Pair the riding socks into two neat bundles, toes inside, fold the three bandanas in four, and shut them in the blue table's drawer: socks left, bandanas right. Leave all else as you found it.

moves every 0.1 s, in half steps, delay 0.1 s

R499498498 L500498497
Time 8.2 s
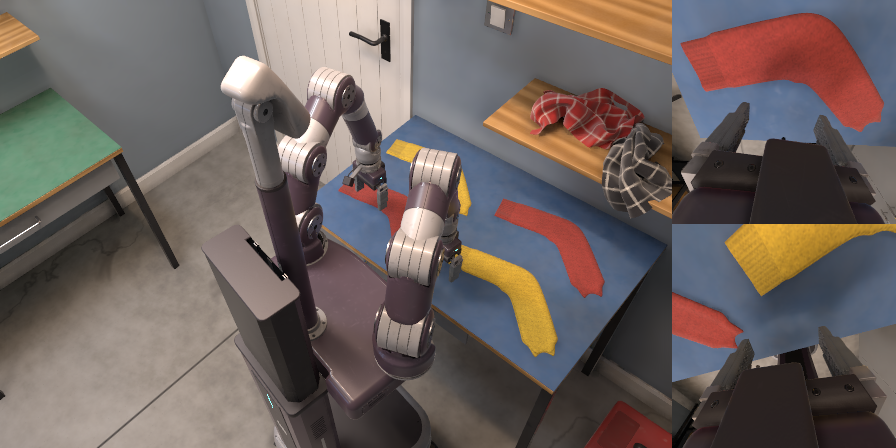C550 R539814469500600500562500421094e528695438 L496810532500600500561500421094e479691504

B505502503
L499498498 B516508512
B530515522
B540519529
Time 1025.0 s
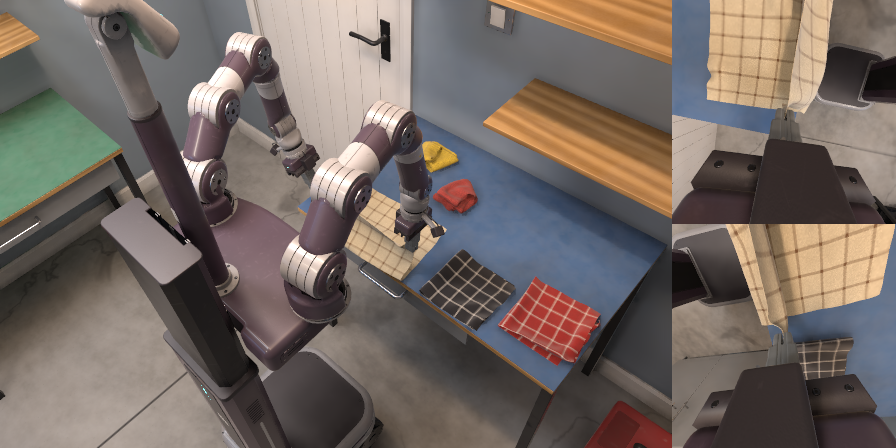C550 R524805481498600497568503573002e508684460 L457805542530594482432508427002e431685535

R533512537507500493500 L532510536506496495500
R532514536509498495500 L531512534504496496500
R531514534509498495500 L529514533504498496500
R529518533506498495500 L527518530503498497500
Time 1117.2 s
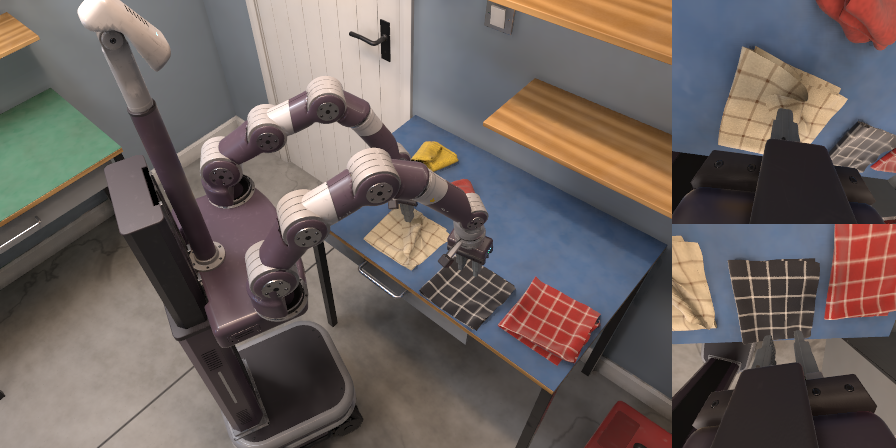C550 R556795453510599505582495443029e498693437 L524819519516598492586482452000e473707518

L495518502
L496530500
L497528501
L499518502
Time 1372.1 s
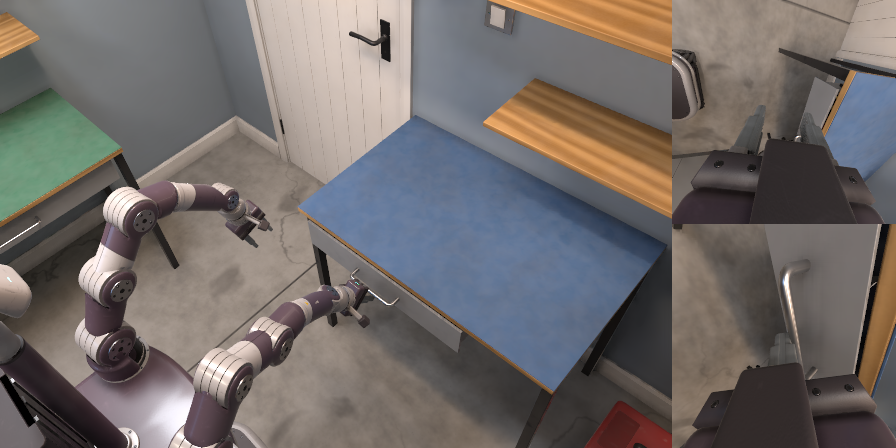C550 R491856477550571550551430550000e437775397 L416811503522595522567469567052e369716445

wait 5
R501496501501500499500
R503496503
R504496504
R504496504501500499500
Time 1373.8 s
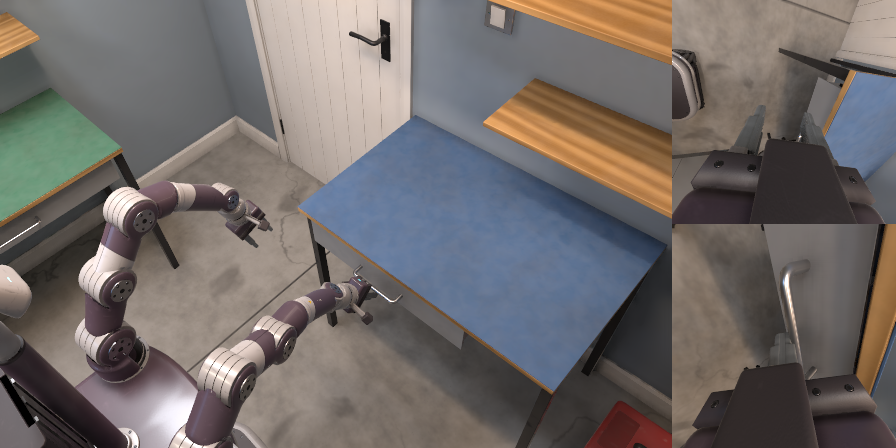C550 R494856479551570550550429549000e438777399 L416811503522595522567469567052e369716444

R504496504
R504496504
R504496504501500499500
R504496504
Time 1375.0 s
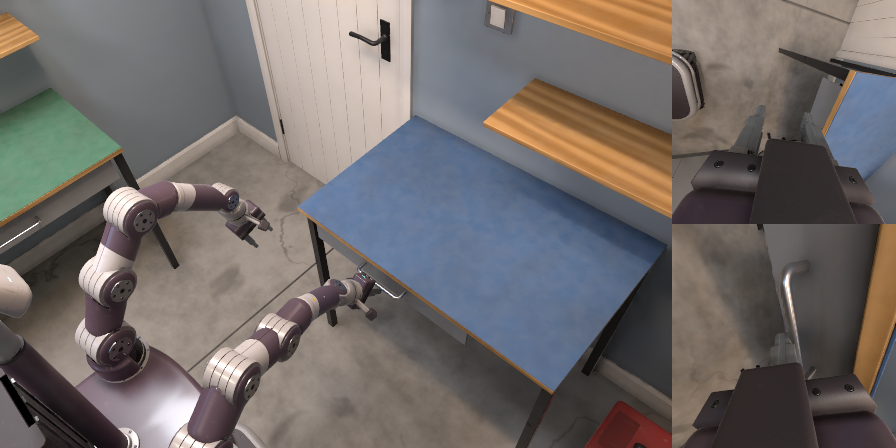C550 R497856483552569551549428549000e440780401 L416811503522595522567469567052e369716444

R504494504
R505494506
R507494507501500499500
R500498500500500500500
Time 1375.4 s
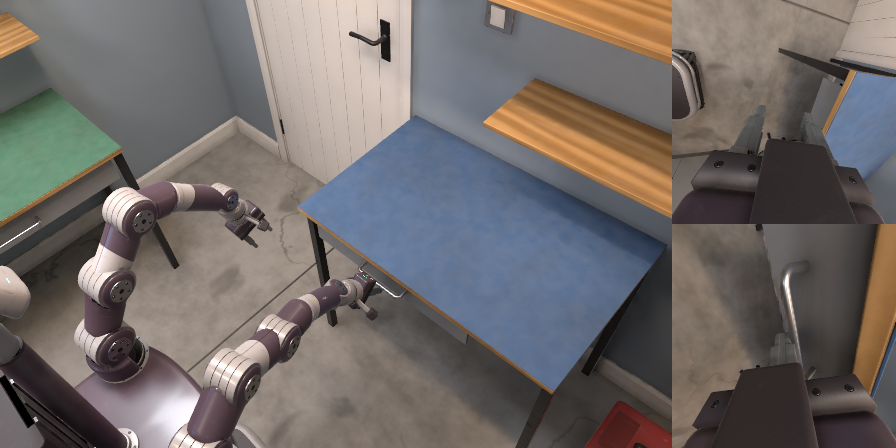C550 R498856483552569551549427548000e440780401 L416811503522595522567469567052e370716445

hold
R500496500
R500496500501500499500
hold
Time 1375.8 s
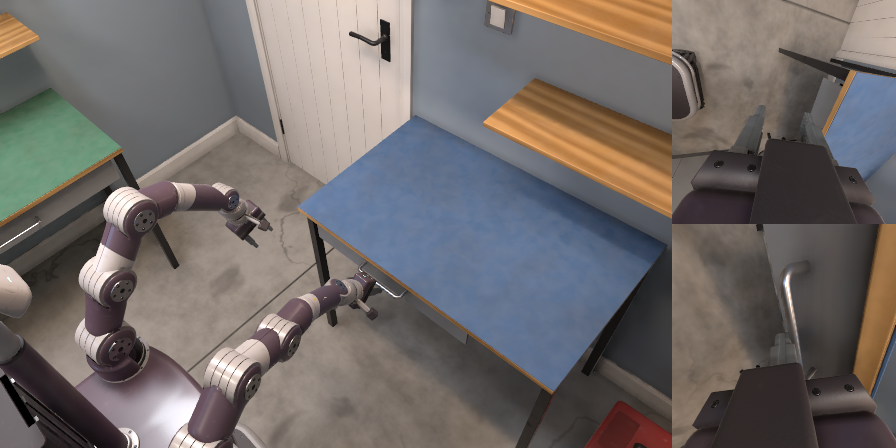C550 R498856483551569551549427549000e440780401 L416811503522595522567469567052e370716445

hold
R488494487
R474494475501500499514
R462498462500502500507
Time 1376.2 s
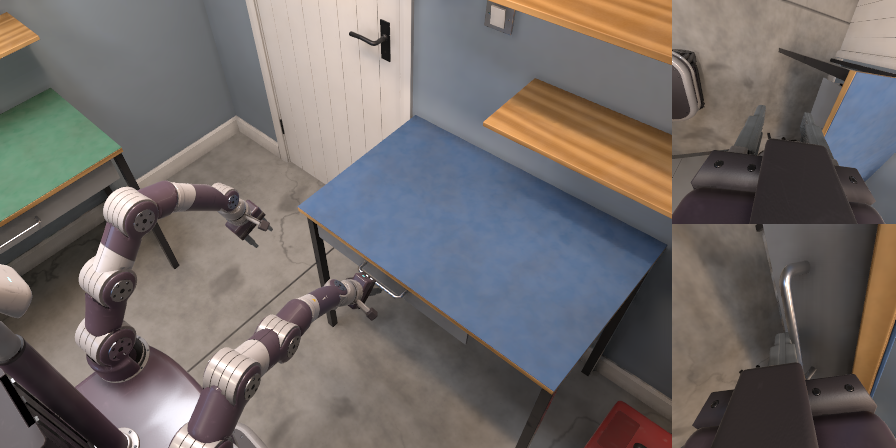C550 R496855482552568552548427548000e438779399 L416811503522595522567469567052e369716445

R458500452498504504509
R460498444494506508500
R469492439491510511524
R477484434488512514500
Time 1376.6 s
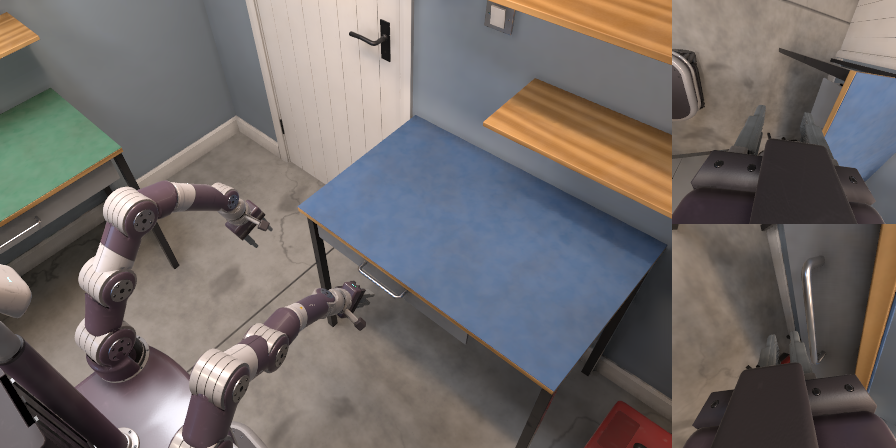C550 R488854472551571549552429548032e433772392 L416811503522595522567469567052e370716445

R483476429488512514515
R488470424488512514500
R492468423488512514512
R493470425487512515500
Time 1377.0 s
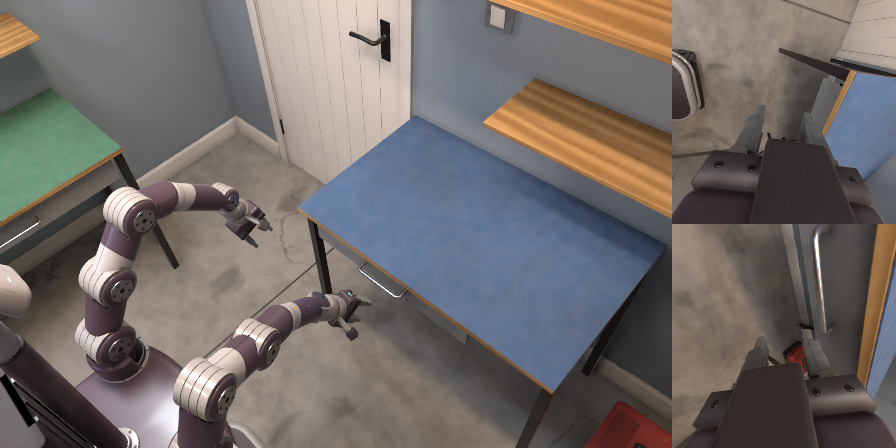C550 R485848458548578539562438548061e432757387 L416811503522595522567469567052e370716445

R495472426487512515504
R493472430489512515500
R494472432492514515504
R494474432494514517500
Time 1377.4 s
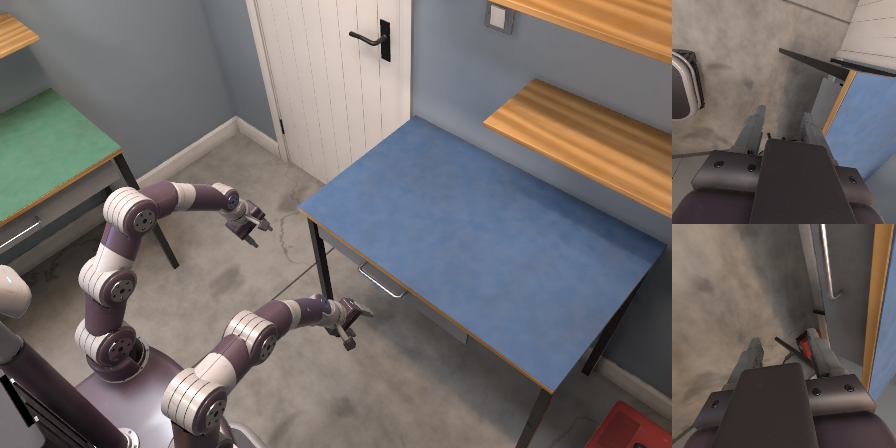C550 R484842443543585530572448546069e434743382 L416811503522595522567469567052e370716445

R497474432494512517503
R499472433494512517500
R500472432494512517504
R502470431494512517500
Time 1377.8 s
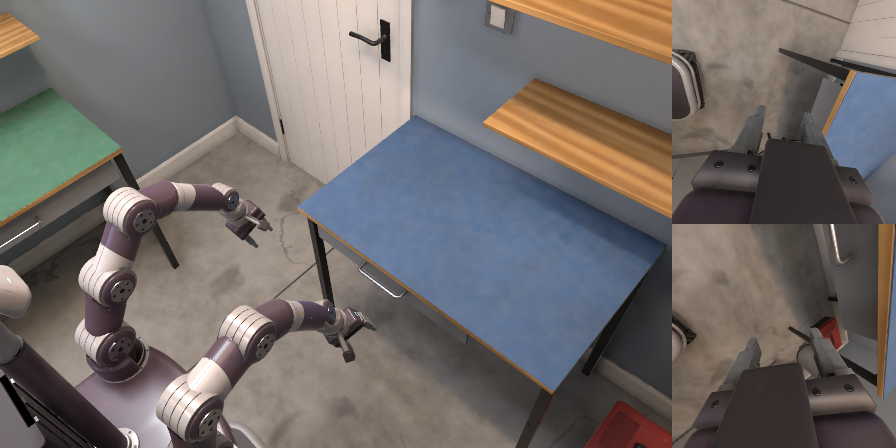C550 R484835430535591523581458540076e436731377 L416811503522595522567469567052e370716445

R501470434494512517503
R503472438492512515500
R505476444494510514500
R505482458494508511500
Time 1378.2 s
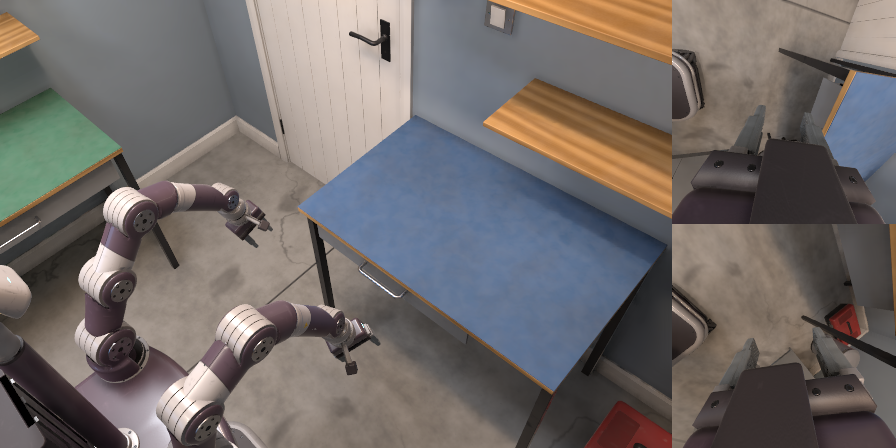C550 R486829416527595517588469535079e438723371 L416811503522595522567469567052e370716445

R501488472497504508500
R499492484498502504500
R499496493499502501504
hold
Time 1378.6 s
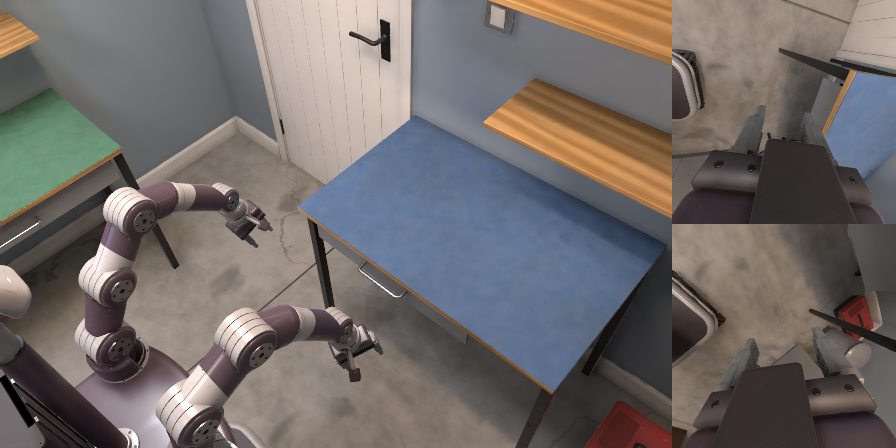C550 R487827412523596515591473533079e438721369 L416811503522595522567469567052e370716445

hold
R499500499500500500497
hold
hold
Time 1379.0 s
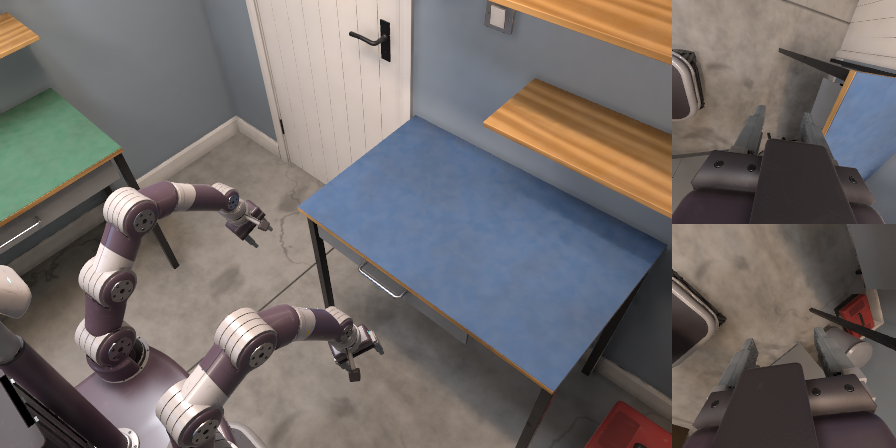C550 R486827412523596514591474532080e438722369 L416811503522595522567469567052e370716445

hold
hold
hold
hold
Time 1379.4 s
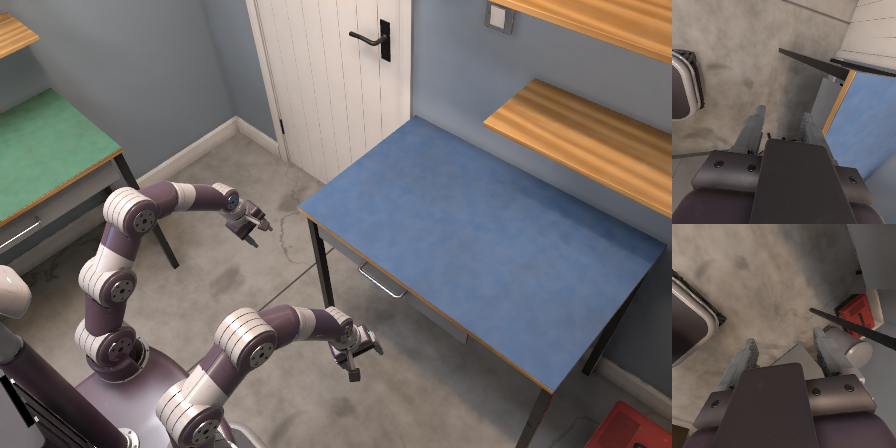C550 R486827412523596514591474532080e438722369 L416811503522595522567469567052e370716445

hold
hold
hold
hold
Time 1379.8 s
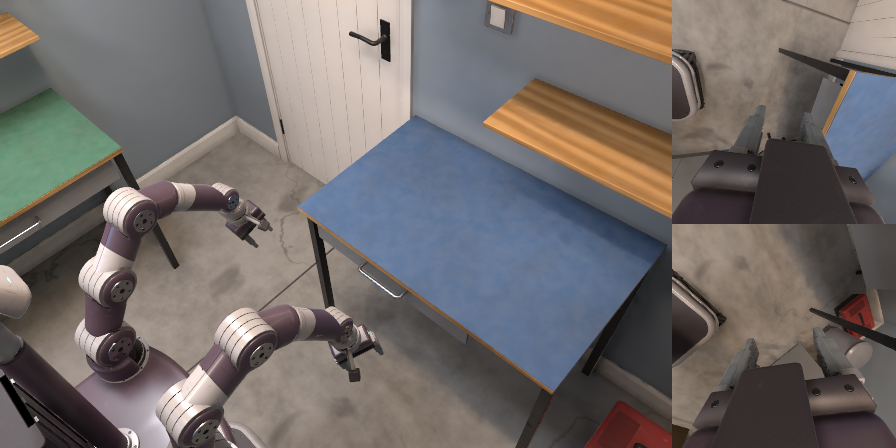C550 R486827412523596514591474532080e438722369 L416811503522595522567469567052e370716445

done
